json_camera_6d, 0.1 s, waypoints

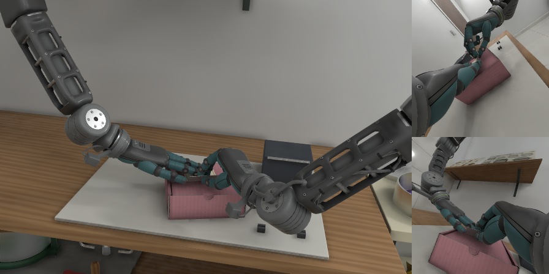R -1 83 875, -56 32 76, -10 -94 32, 0, tips 14 40 124, 23 52 125, 7 51 126, -10 44 56. L -103 124 933, 17 85 49, -97 24 -7, 32, tips 56 -104 74, 26 -146 94, 4 -156 99, -18 -145 98. Base. Camera 497, 5 -92 -38
{"right": {"position": [-0.001, 0.083, 0.875], "rotation": [-0.820, -0.105, -0.562, -0.100, -0.942, 0.321], "gripper": 0.000, "thumb": [0.014, 0.040, 0.124], "index": [0.023, 0.052, 0.125], "middle": [0.007, 0.051, 0.126], "ring": [-0.010, 0.044, 0.056]}, "left": {"position": [-0.103, 0.124, 0.933], "rotation": [0.175, 0.467, -0.867, -0.969, 0.236, -0.069], "gripper": 0.032, "thumb": [0.056, -0.104, 0.074], "index": [0.026, -0.146, 0.094], "middle": [0.004, -0.156, 0.099], "ring": [-0.018, -0.145, 0.098]}, "base": [0.000, 0.000, 0.000]}

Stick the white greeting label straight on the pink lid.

{"right": {"position": [0.000, 0.082, 0.875], "rotation": [-0.820, -0.105, -0.562, -0.100, -0.942, 0.321], "gripper": 0.000, "thumb": [0.014, 0.041, 0.123], "index": [0.023, 0.052, 0.125], "middle": [0.007, 0.051, 0.125], "ring": [-0.010, 0.042, 0.056]}, "left": {"position": [-0.104, 0.131, 0.935], "rotation": [0.171, 0.456, -0.874, -0.976, 0.197, -0.089], "gripper": 0.018, "thumb": [0.056, -0.104, 0.074], "index": [0.027, -0.143, 0.098], "middle": [0.004, -0.152, 0.104], "ring": [-0.018, -0.146, 0.095]}, "base": [0.000, 0.000, 0.001]}
